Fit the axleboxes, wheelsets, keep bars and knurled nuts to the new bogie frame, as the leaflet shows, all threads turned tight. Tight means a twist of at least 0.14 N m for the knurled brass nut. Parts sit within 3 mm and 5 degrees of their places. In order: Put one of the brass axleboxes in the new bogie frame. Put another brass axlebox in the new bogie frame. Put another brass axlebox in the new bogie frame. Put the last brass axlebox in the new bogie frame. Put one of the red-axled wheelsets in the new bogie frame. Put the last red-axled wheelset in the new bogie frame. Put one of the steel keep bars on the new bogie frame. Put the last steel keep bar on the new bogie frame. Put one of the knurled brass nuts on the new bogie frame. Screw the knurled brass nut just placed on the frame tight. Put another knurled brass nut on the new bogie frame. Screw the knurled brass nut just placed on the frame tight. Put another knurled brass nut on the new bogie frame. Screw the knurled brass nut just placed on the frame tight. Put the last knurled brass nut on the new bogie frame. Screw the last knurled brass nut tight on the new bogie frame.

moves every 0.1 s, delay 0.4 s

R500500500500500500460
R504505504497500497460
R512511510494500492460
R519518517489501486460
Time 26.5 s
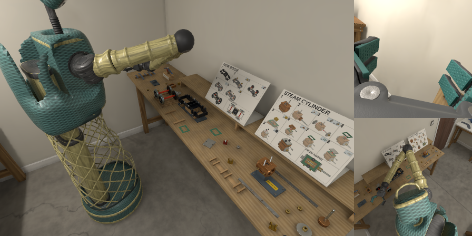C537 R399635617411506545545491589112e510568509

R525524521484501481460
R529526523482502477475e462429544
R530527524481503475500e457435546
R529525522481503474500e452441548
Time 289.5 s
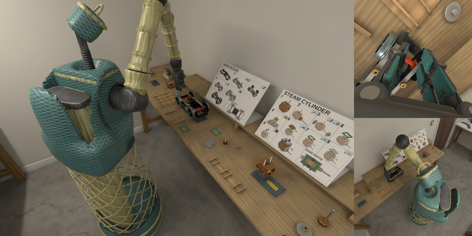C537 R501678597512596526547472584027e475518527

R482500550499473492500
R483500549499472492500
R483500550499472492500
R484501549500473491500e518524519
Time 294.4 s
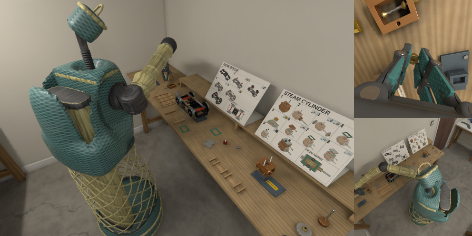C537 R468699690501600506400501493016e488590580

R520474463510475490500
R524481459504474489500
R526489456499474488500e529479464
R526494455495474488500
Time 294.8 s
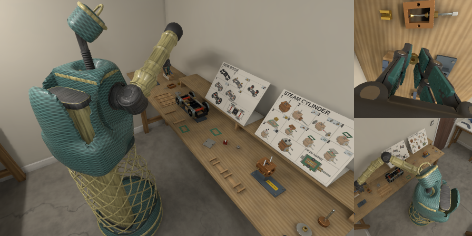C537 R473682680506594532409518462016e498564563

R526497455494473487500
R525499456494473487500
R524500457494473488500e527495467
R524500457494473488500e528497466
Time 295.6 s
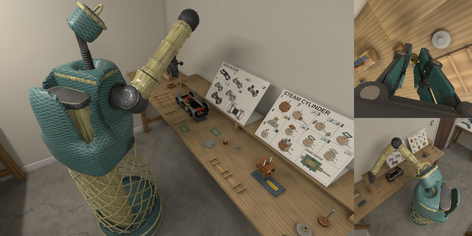C537 R495676641510593535478537410016e522549531

R525501456493473488500e520499462
R526500455493473488500e519499460
R526499455492473489500e518500459
R526500454491473489500e517501458
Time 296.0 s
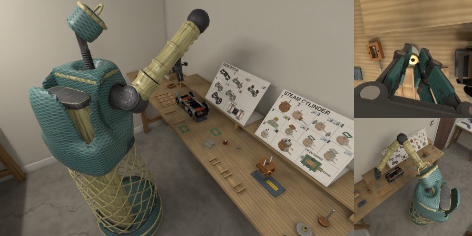C537 R506676622513593533524530408016e532547515

R526501454490474491500e516503457
R525501455488474493500e516507457
R525500456485476497500e517512459
R524500458483478501500e519517462
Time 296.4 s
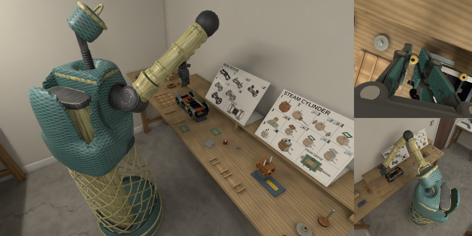C537 R518676602516594530564514425016e541547496

R523501457483478505500e520523462
R524503456483478507500e520526462
R521511462487480506500e517526472
R515522473492484504500e514523485
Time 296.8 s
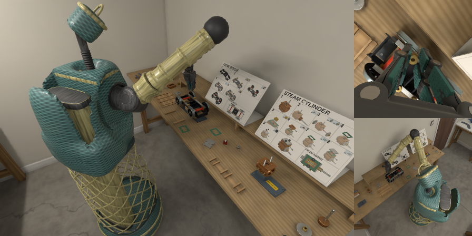C537 R528676583511598517589498454016e549552477

R508527485495491502500e509517499
R503524496498497500500e505510508
R500515500
hold
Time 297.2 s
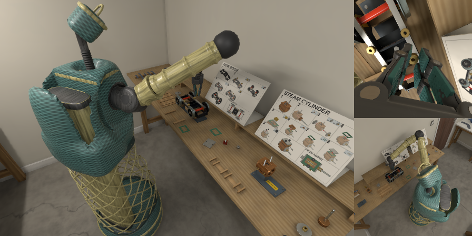C537 R537681567500600502599500483016e557564463

hold
hold
R500502501
R500504502
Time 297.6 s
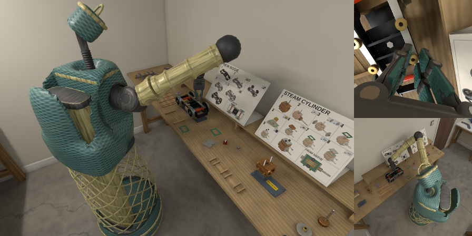C537 R538688566500600500599500486016e558566466

R499504502
R499503501
R500502500
R500502500500503500500
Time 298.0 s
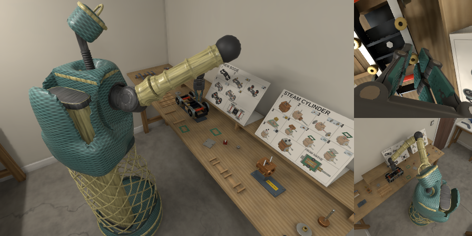C537 R538689566500600500599500486016e558567467

R499502500500522501500
R498501500500542500500e494488507
R498501500500550500500
R498501500501551500500
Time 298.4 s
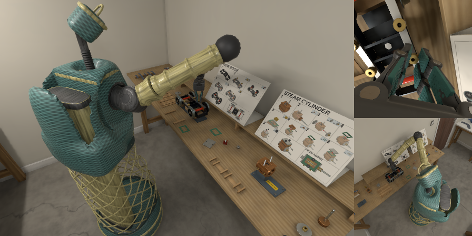C537 R538690566501600500599500484016e558567468

R498500500501552499500e487480514
R498500500500553499500
R498500500500553500500
R498500500500554500500e481477519
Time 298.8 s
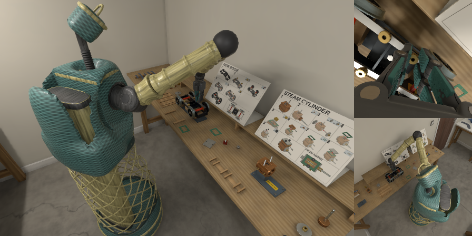C537 R538690566500600500565501424016e554560472

R498500500500555500500
R498500500500555500500e477475524
R498500500500555499500
R499499499500555499500e472475528
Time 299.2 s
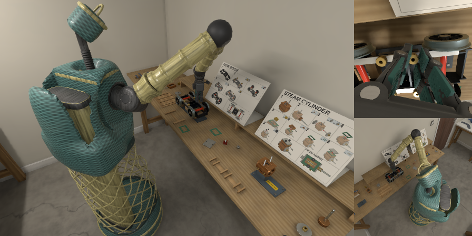C537 R538691566500600500490500401016e547551479

R499499499500555499500
R499499499500555500500
R498499499500555500500
R498499499500555499500
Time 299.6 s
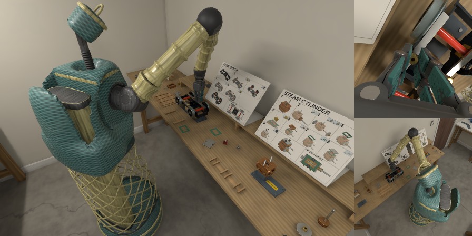C537 R538691566500600501419500441016e536540489

R498499499499555499500e467486532
R498498499499555500500
R498498499500555500500
R498498499500555499500
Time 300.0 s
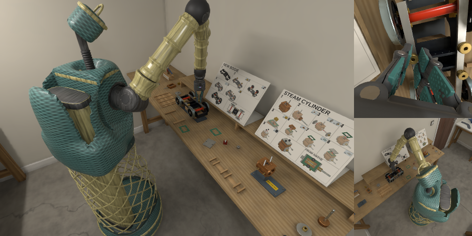C537 R538691566500600501402499521016e523531503

R498498500500555499500
R498498500500554500500
R498498500500554500500
R497498500500554500500e472499526
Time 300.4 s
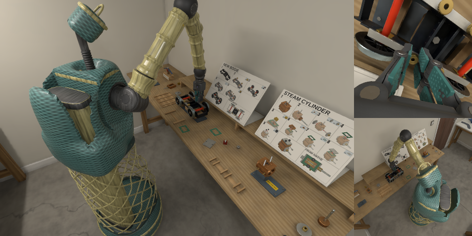C537 R538691566500600501450499587016e510528515

R497498501500554500500
R497498501500554500500
R497497501500538500500
R497497501500516500500
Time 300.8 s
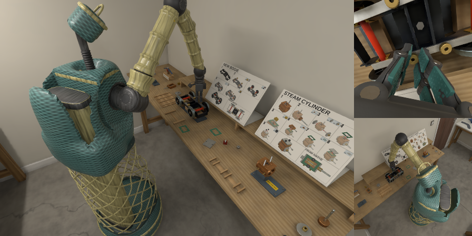C537 R538691566500600501530499595016e498527526

hold
hold
R498493501500500500510
R498490501500496500508e498494493
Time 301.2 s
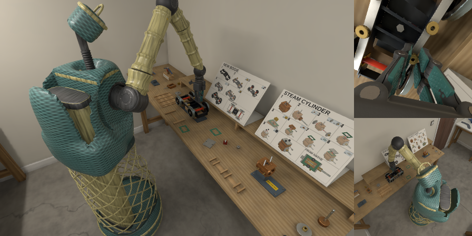C537 R538692566500600500576500565016e490528534

R499491500500477500500e510493483
R500498498499456500500e523496476
R502501499499447501500
R501501500499446501500
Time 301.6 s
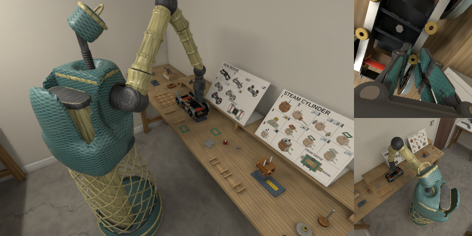C537 R538689567500600500575500567024e489526533

R499500500500446500500
R499499500500446500500
R500499499499447500500
R500501500499447500500
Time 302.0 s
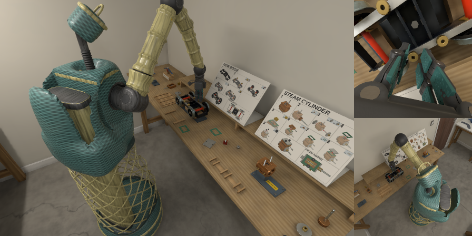C537 R538689566500600500509500600024e500526522

R500501500499446500500e531508471
R499500500499446501500
R499500500500447501500
R500500500500447500500
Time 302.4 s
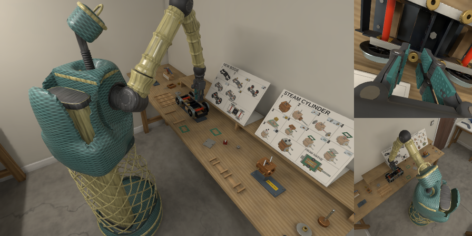C537 R538689566500600500433500574024e511527511

R500500500500446500500
R499500500499446500500e533521468
R499501500499446500500
R500501500499446501500
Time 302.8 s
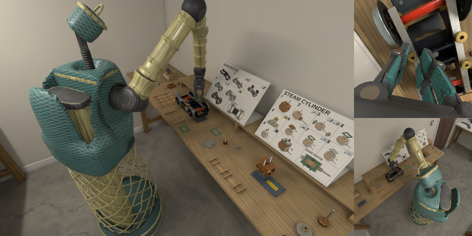C537 R538689566500600500400500500024e526532498

R499500500500446501500
R498500500500447500500e525525474
R499500500500446500500
R499500500499446501500
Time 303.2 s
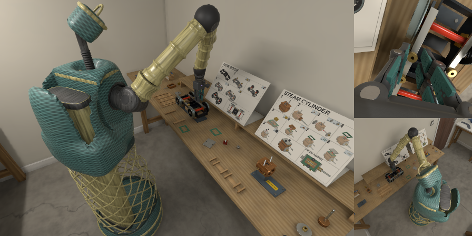C537 R538689566500600500434500425024e540542485

R499501500499446500500e518524483
R499501500500447500500
R499500500500447501500e514522486
R499499500499448501500e512520488
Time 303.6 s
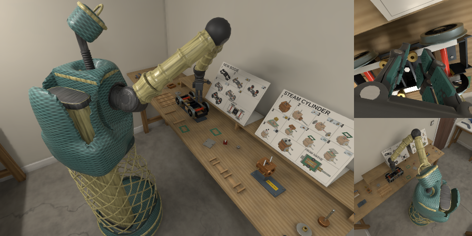C537 R538689566500600500511500401024e550553475

R499500500499449500500
R499501501500450500500e510518490
R499502501500466500500
R500505500500487500500
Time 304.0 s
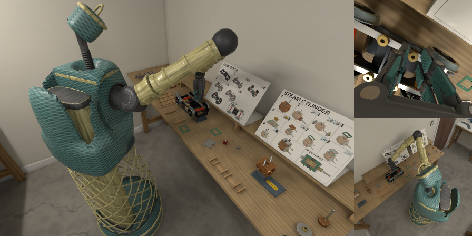C537 R538689566500600500580500440024e556563469

R499504500
hold
hold
hold
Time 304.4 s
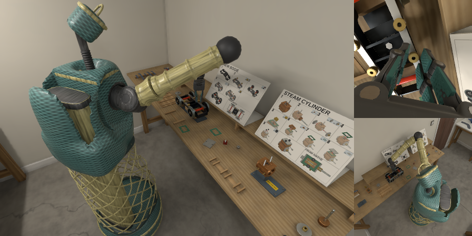C537 R538690566500600500599500486024e559568467

R500500500500501500476
hold
R499499501500500500500
hold
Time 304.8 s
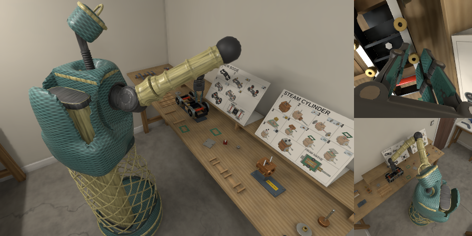C537 R538690566500600500599500486024e559568467

R499499500500501500500
R498499501500518500500
R498499501500539500500e494489507
R499499501501549500500
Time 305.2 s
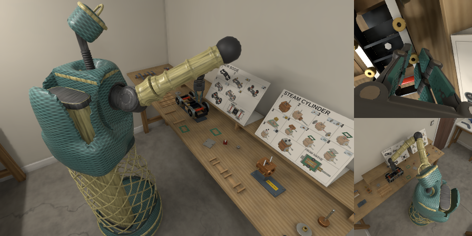C537 R538691566500600500599500485017e559568467

R499499500501551499500
R499499500500552499500e488481513
R499499500500552500500
R499499499500553500500e486479514
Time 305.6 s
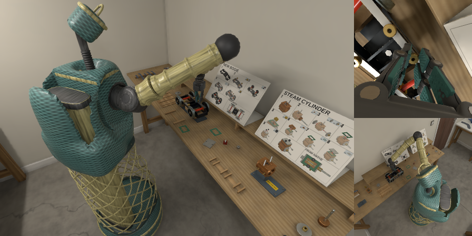C537 R538691566500600500581500441017e557564469

R499498499500553499500
R499498499500554499500e481475519
R499498499500554499500
R499498499500554500500
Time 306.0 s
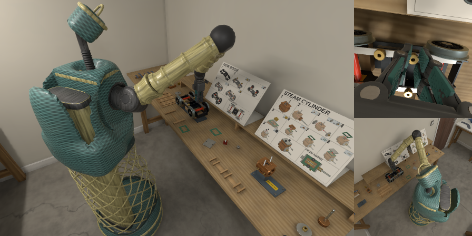C537 R538691566499600500513500401016e551555475

R499498499500554500500e474475525
R499497499499555499500
R499497499499554499500e469477530
R499497499500554499500
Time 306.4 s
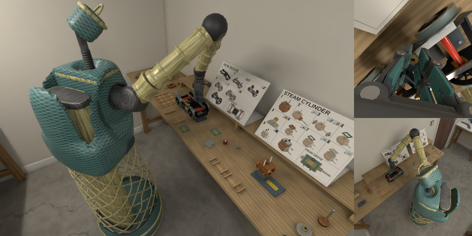C537 R538691566499600501436500423016e542545484

R499497499500554499500
R499497499500554499500
R499497500500554500500
R499496500500554500500e470489528
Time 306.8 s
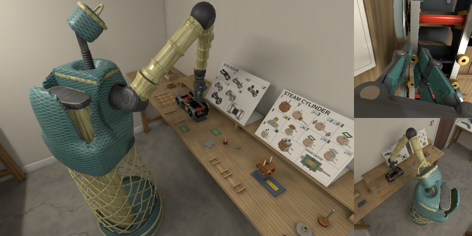C537 R538691566500600501400500496016e529535497

R499496499499554499500e470490527
R499496500499554499500e469492527
R499496500500554499500
R499496500501554499500
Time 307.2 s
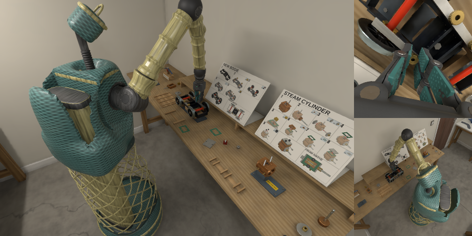C537 R538691566499600501430499572016e516529510

R499496500500554499500
R499496501500554500500
R498495501500554500500
R498495501500541499500
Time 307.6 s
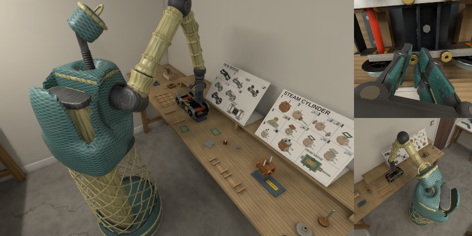C537 R538692566500600500507500600016e503527521

R498495501500519499500
hold
hold
R499493501500499500510
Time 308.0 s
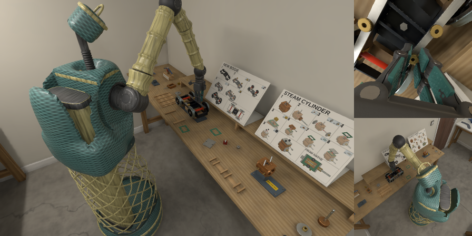C537 R538692566500600500574500567016e492528532

R498491501500495500508
R498492500500475500500e513493481
R500499498500455500500
R502501498500447501500
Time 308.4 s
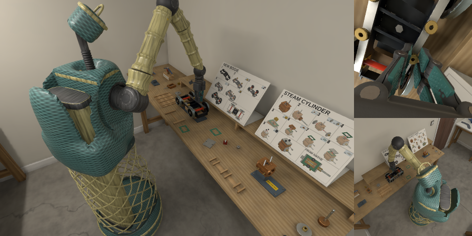C537 R538691566500600500577500564020e490528533

R501501499499446501500
R499500500499446500500
R498499500499446500500
R499499500499446500500e529505472
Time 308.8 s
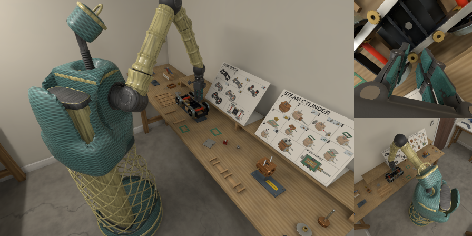C537 R538689566500600500530500595024e499526524

R501500500500447500500
R501501499500447501500
R499500500499446501500
R499499500499446500500
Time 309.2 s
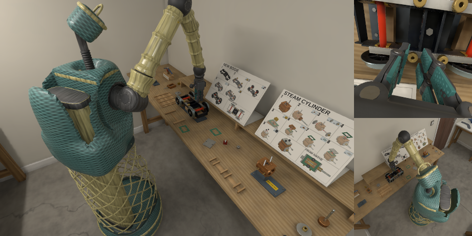C537 R538689566500600500449501586024e511527512

R499500500500447500500e531516470
R499501500500446500500
R500501500500446500500
R500500500499447500500e531525470
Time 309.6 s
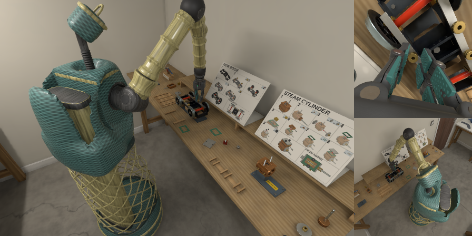C537 R538689566500600500402500520024e524532500

R499500500499446500500
R499500500499446501500
R499500500499447501500e523526477
R499500501500446500500
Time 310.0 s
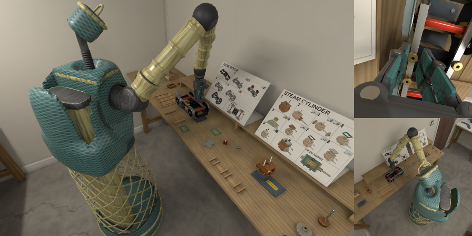C537 R538689566500600500419500441024e538541486

R499500501500446500500e519524480
R499500500500447501500
R499500500499448501500
R499500500499449500500e513520488
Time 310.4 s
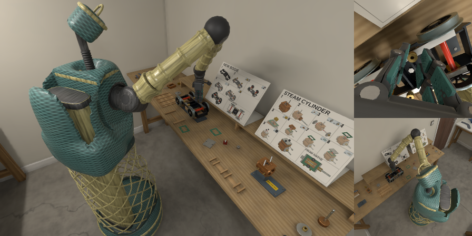C537 R538689566500600500490500401024e549552476

R499500501500449500500
R499500500500448501500
R499500500499449501500e510518491
R500502501500465500500
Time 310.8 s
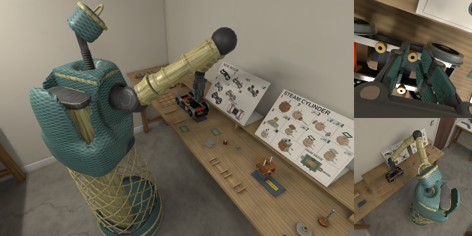C537 R538689566500600500565500424024e556562469

R500506500500486500500
R499505500500497500500
hold
hold
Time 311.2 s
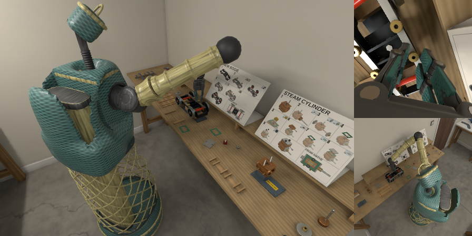C537 R538689566500600500599500483024e560569466

hold
R499500500500500500476
R499500500
hold
hold
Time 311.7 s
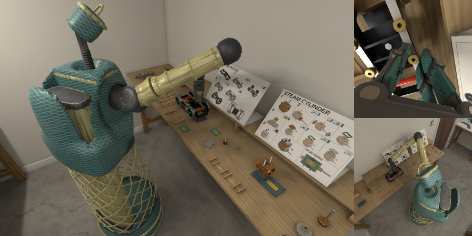C537 R538691566500600500599500486024e560570466

R498499500500501500500
R498499500500516500500
R498499500500537500500e494489507
R498499500500549499500
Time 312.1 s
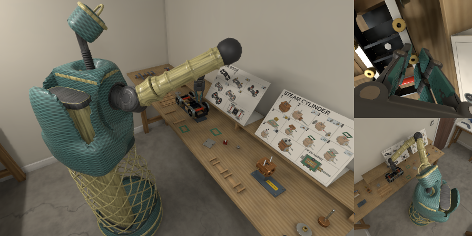C537 R538691566500600500599500486016e560570466

R499499500500552499500e491483510
R499499499500552499500
R499499499501552500500
R499499500500553500500e486479514
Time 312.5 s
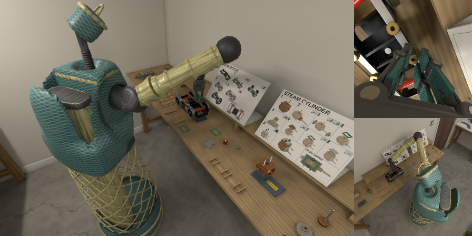C537 R538691566500600500587500451016e557565469

R499499500500554499500e485479516
R499499500500555499500
R499499499500554499500
R499499499500554499500e477475523
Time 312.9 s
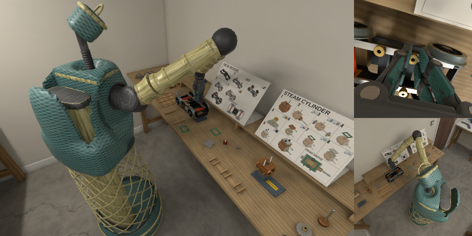C537 R538691566499600501526501403016e552557474

R499499499500554500500
R499498499500554500500
R499498499499555499500
R499498500499555499500e469477531
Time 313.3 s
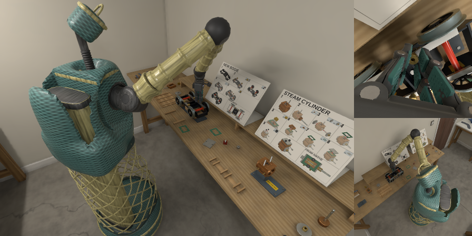C537 R538691566500600501446501416016e544547482

R499498500500554499500
R499498499500554500500
R499498500500554500500
R499497500500554499500
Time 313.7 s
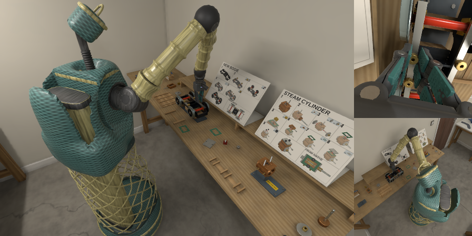C537 R538691566500600500401500484016e532537494

R499497500500554499500
R499497500500553499500e470491528
R499497500500554499500
R499497500500554500500
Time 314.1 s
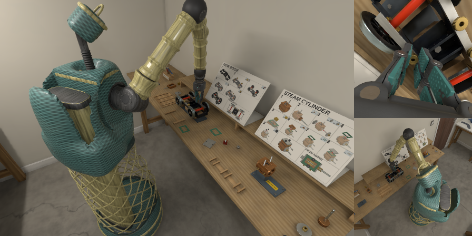C537 R538692566499600501422499563016e518530508

R499497501500554500500
R498497501500553499500
R498497501500553499500e472499525
R499497501500544499500
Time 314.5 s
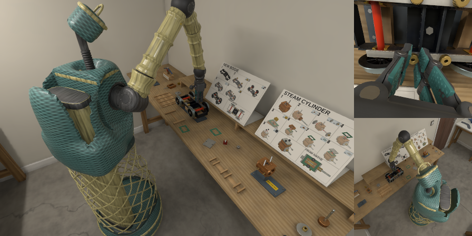C537 R538692566500600501495499600016e506527519

R499497501500522500500
hold
hold
R498493501500499500510
